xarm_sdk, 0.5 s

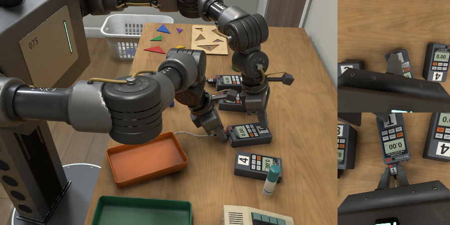R 590 56 20, 44 20 -87, 43 -91 0, 21. L 707 106 45, 35 -3 -94, -9 -100 0, 0. Camera 620 -625 686, -20 72 -66, 96 27 0
right.set_servo_cartesian([589.7, 56.3, 20.3, 179.8, -29.2, 25.2])
right.set_gripper_position(161)
left.set_servo_cartesian([706.5, 105.8, 44.6, -180.0, -20.7, -5.4])
left.set_gripper_position(0)

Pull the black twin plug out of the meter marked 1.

right.set_servo_cartesian([570.7, 47.8, 20.1, 180.0, -28.2, 25.0])
right.set_gripper_position(0)
left.set_servo_cartesian([707.4, 106.1, 32.4, -179.9, -20.2, -5.4])
